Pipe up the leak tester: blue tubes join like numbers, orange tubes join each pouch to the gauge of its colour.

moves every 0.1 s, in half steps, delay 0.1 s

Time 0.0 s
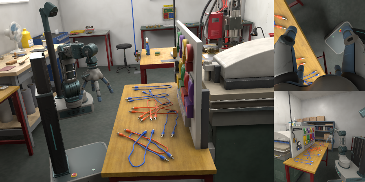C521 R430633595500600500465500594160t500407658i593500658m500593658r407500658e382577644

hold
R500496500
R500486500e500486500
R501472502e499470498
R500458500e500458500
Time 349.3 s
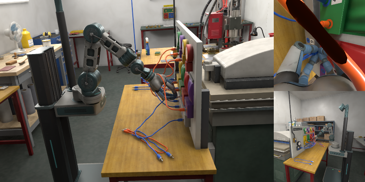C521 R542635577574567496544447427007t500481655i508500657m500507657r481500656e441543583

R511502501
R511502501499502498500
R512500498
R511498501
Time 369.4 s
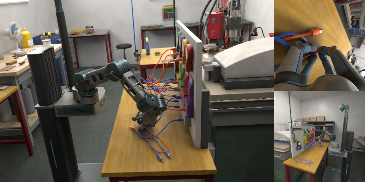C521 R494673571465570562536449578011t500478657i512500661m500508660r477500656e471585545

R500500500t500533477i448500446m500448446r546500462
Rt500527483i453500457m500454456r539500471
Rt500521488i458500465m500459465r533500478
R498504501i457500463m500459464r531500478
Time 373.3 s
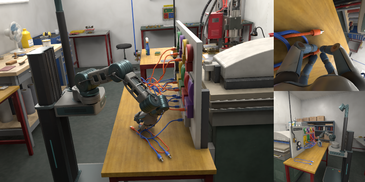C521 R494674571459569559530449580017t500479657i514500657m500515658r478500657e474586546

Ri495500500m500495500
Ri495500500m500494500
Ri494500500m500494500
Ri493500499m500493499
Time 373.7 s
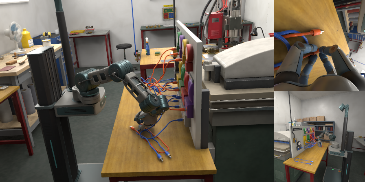C521 R494674571459569559530449581013t500479657i511500659m500511659r478500657e474586546

Ri492500499m500491499
Rt500499500i494500497m500494497r499500500
Rt500514494i473500483m500473482r520500490
Rt500527484i456500462m500455461r539500474
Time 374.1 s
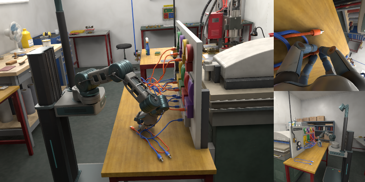C521 R494674571459569559530449581012t500479657i510500660m500510661r478500656e474586546

R500502500t500535475i448500444m500447443r549500458
Rt500533476i449500445m500448445r547500459
R500498500t500530479i451500450m500450449r545500463
Rt500522486i456500460m500455459r539500471
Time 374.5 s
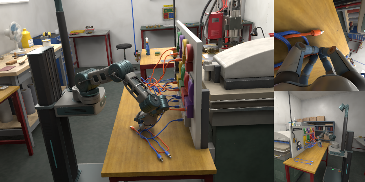C521 R494673571459570559530449581005t500484654i508500658m500508659r483500655e474586546

Rt500525483i454500456m500453455r539500469
Rt500528481i451500450m500450449r542500465
Rt500529479i450500447m500449446r544500462
hold
Ri450500448m500449447r543500463
R501500502t500521487i462500465m500461464r534500475
R501500502500500500500t500503498i492500489m500491489r511500494
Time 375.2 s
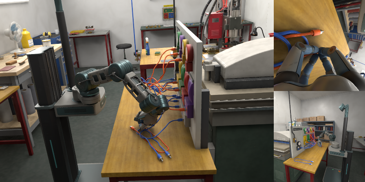C521 R494673571459570559530449581005t500484654i508500658m500508659r483500655e474586546

R499498503495500497500t500490503i517500498m500516498r492500502
R495496506489500493500t500488503i519500500m500519499r488500503
R494498506484500490500t500487504r486500504e453476519
R494500508481500487500t500490502r488500503
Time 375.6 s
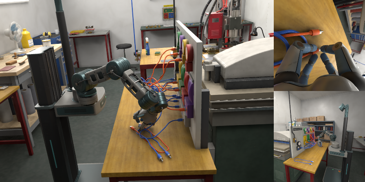C521 R494673572462574556529452583027t500475657i521500657m500521657r477500656e471583547

R494500508481500485500r496500501
R494502508483500486500t500494502r497500501
R495504506489500493500
Rt500501499i493500497m500495498r505500498
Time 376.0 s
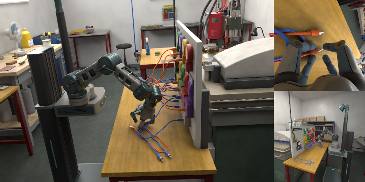C521 R493673573469584546524461589037t500471657i527500658m500527657r472500657e461578553

Rt500507497i486500494m500487495r513500495
Rt500514494i477500489m500478490r523500489
Rt500524487i466500478m500466478r535500478
R499502498t500523487i469500478m500469478r532500478
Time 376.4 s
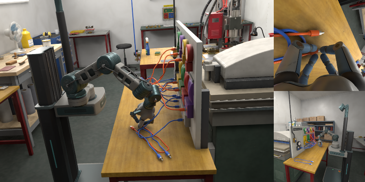C521 R493673574469584545524461589015t500479654i512500651m500513651r485500652e459577554

R499504498t500515492i483500489m500483489r522500486
R500504500t500510496i492500496m500491496r514500493
R500506500t500513494i487500492m500486492r518500489
R500508500t500517491i481500487m500480487r524500484
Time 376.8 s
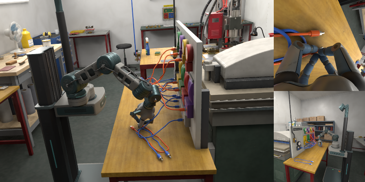C521 R492673574469584545524461589011t500480653i508500650m500510651r486500652e459577554

Rt500521488i476500482m500475481r528500479
R501508502501502502500t500524486i473500478m500472478r532500475
R500504513503508501500t500527483i470500474m500468473r536500470
R501500529505516503500t500529481i468500471m500467470r537500467
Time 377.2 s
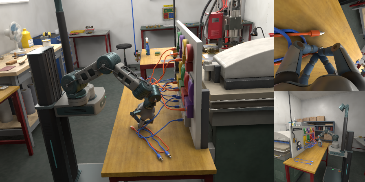C521 R493674574470584545525461589010t500480653i507500649m500510650r487500652e460577554

R500500546508524504500
R500502554510530505500
R500504546510526505500t500526484i472500476m500470475r533500472
R501508535509518503500t500527483i471500475m500469474r534500471
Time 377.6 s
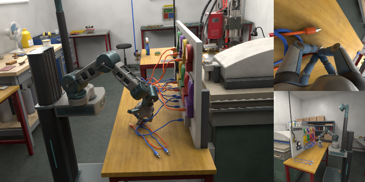C521 R493673583476581554541458581011t500480654i506500649m500510650r488500652e459575555

R500508521507510502500t500519489i481500485m500479484r524500481
R499506511t500503499i504500501m500502500r501500498
R498504507t500490504i523500508m500519507r483500505
R499502504505498503500t500488505i524500508m500521507r480500506
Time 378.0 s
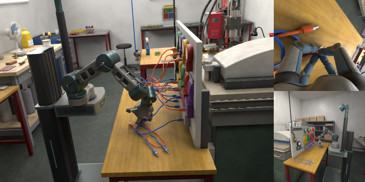C521 R493673586479579558547456577013t500480653i509500650m500512651r486500652e459575555

R501500502507498502500t500485505i520500506r478500506
R503498497509500503500t500489503r485500503
R502500493512500505500t500489503r491500502
R503502491512500505500t500491502r493500502
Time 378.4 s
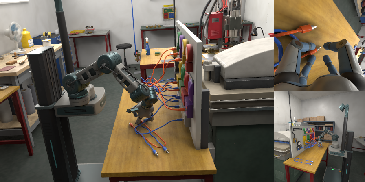C521 R493672586477576561547454575042t500470657i531500657m500530657r469500657e461576553

R503502489512500505500
R503502489511500503500t500492502
R502504493507500502500
hold
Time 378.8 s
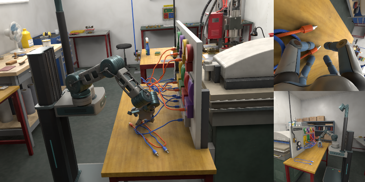C521 R494672585475570567548449571045t500468658i531500657m500531658r467500658e464581549

hold
R499496498498496501500t500500501i497500500m500497500r502500501
R499488498497492499500t500512495i481500492m500481492r519500492
R499490498495484497500t500527487i464500480m500463479r538500479
R499498498493480498500t500533482i457500472m500457471r545500470
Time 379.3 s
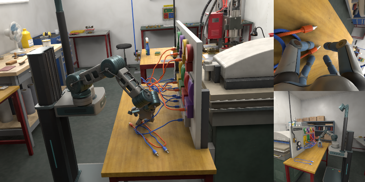C521 R493671585473570566546450573040t500468658i528500657m500527657r470500658e465580549

R500510500495482497500t500493504i512500506m500513506r489500505
R498514501497490499500
R498510501i519500509
hold
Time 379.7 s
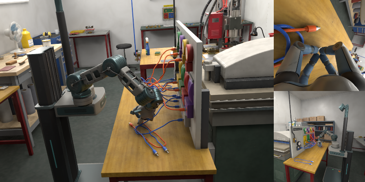C521 R493672584467573560537451579021t500478655i518500653m500518654r482500653e466581551

Rt500497501r495500502
Rt500498501r497500502
hold
R500502500r498500501
R499504498500498500500
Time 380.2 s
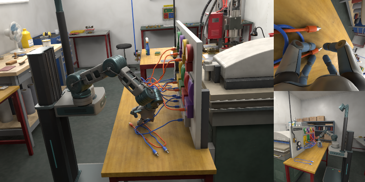C521 R493672584467573560537452579038t500471658i528500657m500528658r471500658e467581552

R499506498t500502500i498500500m500497500r502500500
R500506500t500505500i496500500m500495500r506500500
R500508500t500505500m500495500
R501508502t500505500i496500500m500495500r505500500
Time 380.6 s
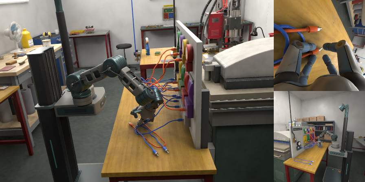C521 R493673584467573559536452580033t500474657i527500657m500526658r474500657e467581552

R501508502t500505500i496500500m500495500r505500500
Rt500499500i496500500m500495500r499500500
Ri496500500m500495500
Ri495500500m500495500
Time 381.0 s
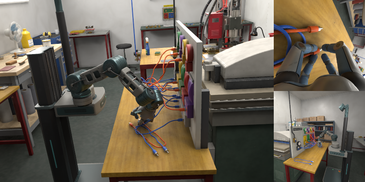C521 R493673584467573559536452580023t500479658i522500657m500521658r479500657e467582552

R500506500m500495500
Ri495500500m500495500
Ri495500500m500495500
Ri495500500m500494500
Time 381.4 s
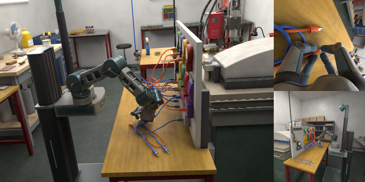C521 R493674584467573559536452580018t500479657i517500657m500515658r478500657e467582552

Ri495500500m500494500
Ri495500500m500494500
Ri495500500m500494500
Ri494500500m500493499
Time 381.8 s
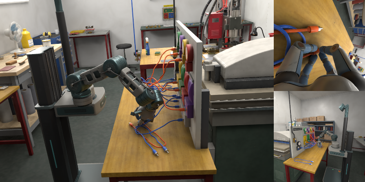C521 R493674584467573559536452580013t500479657i513500658m500510658r478500657e467582552

Ri493500499m500492498
Ri492500499m500495498
R500504500i490500498
Rt500501500i491500495m500490495r502500499
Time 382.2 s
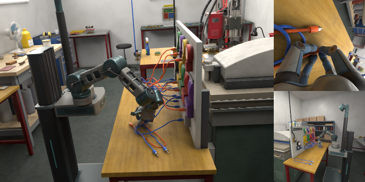C521 R493674584467573559536452580012t500479657i512500660m500509660r478500657e467582552

R500502500t500515493i469500479m500468479r524500488
Rt500528483i453500458m500452458r541500471
Rt500534476i447500445m500446443r548500459
Rt500530480i450500451m500449450r543500465
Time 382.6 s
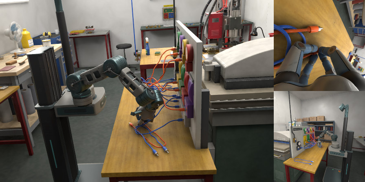C521 R493674584467573559536452580008t500480656i509500659m500507659r481500656e467582552

Rt500530478i449500446m500448445r544500461
Rt500529479
Ri448500445m500449444
hold
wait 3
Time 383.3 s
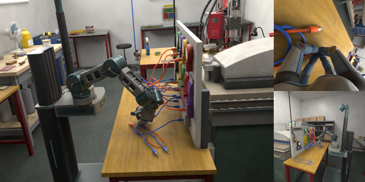C521 R493673584467573559536452580004t500483654i509500659m500506659r484500655e467581552

R500502500503500501500i449500447m500449446r542500463
R500500500505500503500t500521487i460500464m500461464r533500475
R501500502506500505500t500505498i490500488m500492489r510500494
R500498500506500505500t500492503i514500498m500517498r492500502
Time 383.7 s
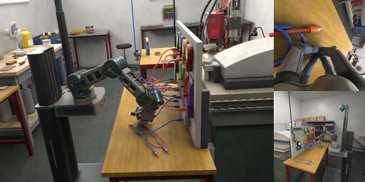C521 R493673584466572561536451579004t500483654i510500659m500506659r484500655e468582551

R498498501508500504500t500490503i517500499m500520499r489500503
R500498500t500489503i515500501r487500503
R500500500505500503500t500491502r489500503
Rr492500502
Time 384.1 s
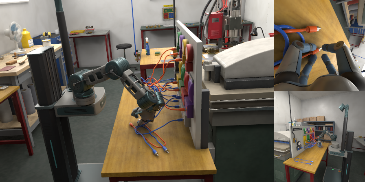C521 R493673584464569563537449577032t500473657i525500657m500524657r474500657e470584550

hold
Rr497500501
Rt500505498i491500497m500491497r508500497
R500506500498500501500t500518492i473500486m500473487r528500487
R500508500497498499500t500530482i457500470m500458470r544500470
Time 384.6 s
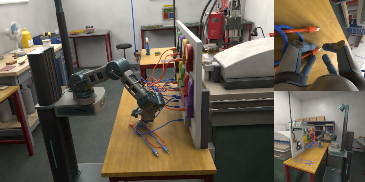C521 R493673584464568564538448577031t500473657i523500656m500523656r474500657e471584549

R501506502497496499500t500529482i460500468m500460469r542500468
R501506502t500522487i474500480m500475480r532500476
R500506500500498500500t500525485i471500477m500472477r536500472
R500506500500498500500t500528482i468500472m500468472r539500466
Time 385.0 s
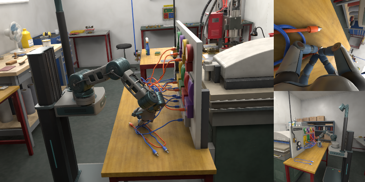C521 R493673584463570562536449578008t500482653i508500649m500508649r485500653e471584550

hold
hold
hold
hold
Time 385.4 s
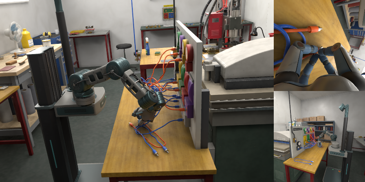C521 R493673584463570561535449579008t500482653i508500650m500508650r485500653e471584551

R500504500
R500502500
R500500500
R501496502
R499494503
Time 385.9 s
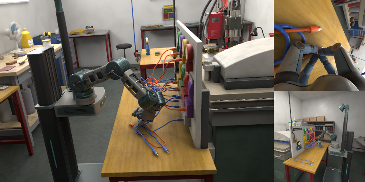C521 R493673584463570561535449579008t500482653i508500650m500508650r485500653e471584551

R498494501t500524486i473500478m500473478r534500473
R500496500t500519490i479500485m500479485r528500480
Rt500514494i485500491m500485491r522500487
Rt500510496i490500495m500490495r516500491
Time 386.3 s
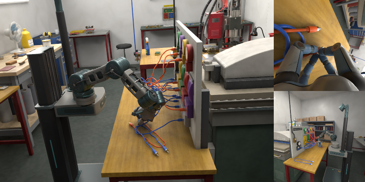C521 R493672584463570561535449579008t500482653i508500650m500509650r485500653e470583551

Rt500511495i489500494m500489494r517500490
hold
hold
R509498501500506500500
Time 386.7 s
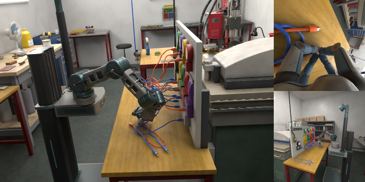C521 R493672584463570561535449579009t500482654i509500651m500510651r484500654e471583551

R518498505497516499500
R532500509497526499500
R541500510499532498500t500513494i486500491m500486491r520500488
R545502511500534500500t500516492i480500487m500481487r525500484
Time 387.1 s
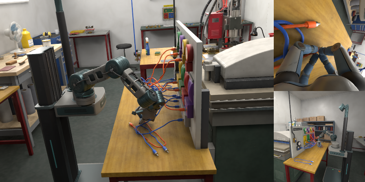C521 R497672586470570564543450575009t500482654i509500651m500510651r484500654e470582550

R543502512502534499500t500520488i476500482m500476482r530500478
R535502510502528499500t500523485i472500477m500472477r535500473
R527502506502522499500t500525484i470500475m500470475r537500471
R516502503t500520488i477500482m500477482r530500478
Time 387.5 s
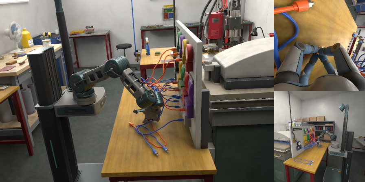C521 R506673588486570570559449563007t500482654i508500651m500509651r484500654e470582550

R507500502500504500500t500506497i497500497m500496497r511500493
Rt500493502i515500505m500515505r492500502
Rt500490503i519500506m500518506r488500503
Rt500488504r486500504
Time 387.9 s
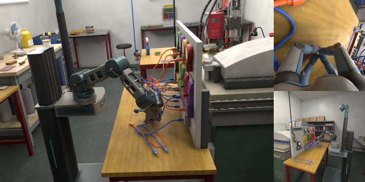C521 R508673589490569571563449559011t500482654i511500652m500511652r484500654e470582549

Rt500491503r487500504
Rt500498501r491500503
Rr494500502
hold
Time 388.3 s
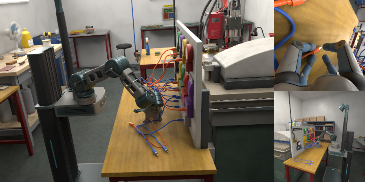C521 R508672589490569571563449559035t500472658i527500657m500527657r472500658e470581549

R500500500
hold
R500498500
hold
Rr496500501
Rr497500501
hold
Rr498500500
R501502502500494500500r499500500
R501506502501490502500
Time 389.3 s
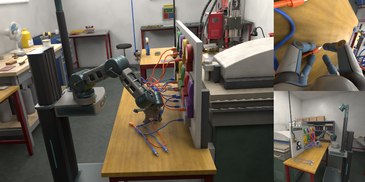C521 R508672589490569571563449559036t500472658i527500657m500527657r470500658e470581549

R501506502501492502500
Rt500504500i498500501m500497501r502500501
R499506503t500505500i496500501m500496501r504500501
R499506503t500505500i496500500
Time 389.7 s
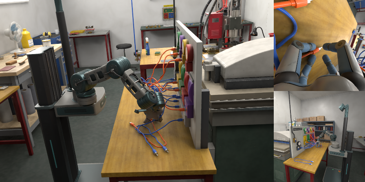C521 R508673588487569571560449561034t500473658i527500657m500527657r472500657e471583549

R499506503t500505500i494500500m500494500r504500501
R499508503t500500499i494500499m500494499r499500500
Rt500499500i495500500m500494499
Ri495500500m500494500
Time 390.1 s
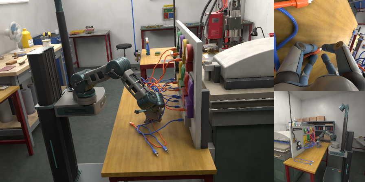C521 R508673589487569571560448561023t500479657i521500658m500521658r478500657e471583549

Ri496500500m500495500
Ri495500500m500495500
Ri495500500m500495500
Ri495500500m500495500
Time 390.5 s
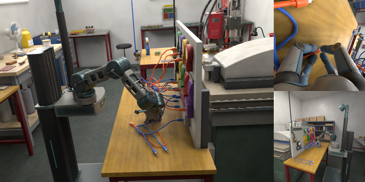C521 R508674589487569571560449561017t500479657i516500657m500515657r478500656e471583549

Ri495500500m500495500
Ri495500500m500495500
Ri494500500m500494500
Ri493500499m500493499
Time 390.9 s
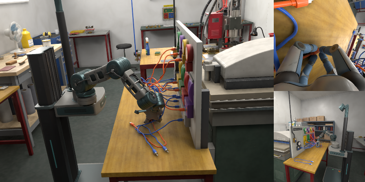C521 R508674589486569571560449561013t500479657i512500658m500511658r478500656e471583550

Ri492500499m500492499
R500504500i491500498m500492498
R500502500t500502499i489500494m500489494r503500499
Rt500517492i468500478m500467477r525500487
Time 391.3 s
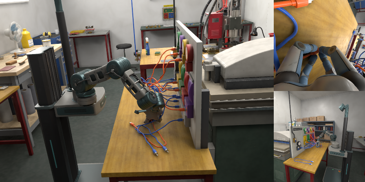C521 R508674589486569571560449561012t500479657i511500661m500509661r478500656e472583549

Rt500529481i452500456m500452455r542500470
R501500502500498500500t500534475i447500444m500447443r547500459
Rt500530480i451500452m500451451r542500466
Rt500524486i456500462m500456461r536500474
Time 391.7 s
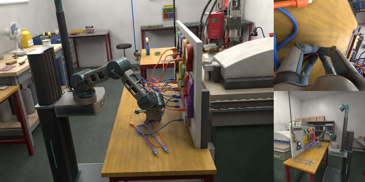C521 R508674589486569571560449561006t500482655i509500659m500507659r481500655e472583550

Rt500524485i455500459m500455459r538500472
Rt500520488i463500468m500463468r532500478
R500500500t500508496i486500487m500488487r516500492
Rt500497502i510500497m500511497r499500500
